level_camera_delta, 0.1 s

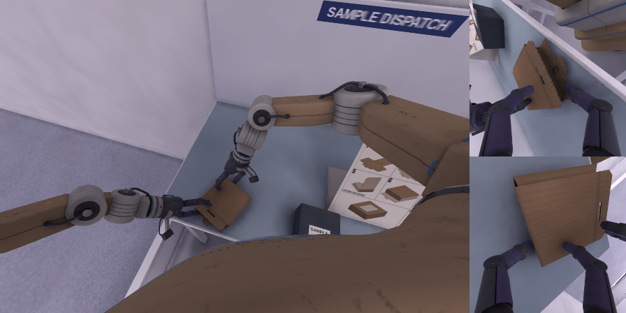R -24 604 270, -31 93 -21, -77 -37 -52, 50, tips 0 -33 146, 0 33 147. L -108 600 180, 71 69 17, -66 73 -18, 51, tips 0 36 147, 0 -31 147. Base. Head -18 57. Camera 643, 0 84 54, 100 0 0

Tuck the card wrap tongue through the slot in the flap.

R500504499500500499501t500499500i500500501 L501494504501500500485t500496500i500499500 B500500500 E501500
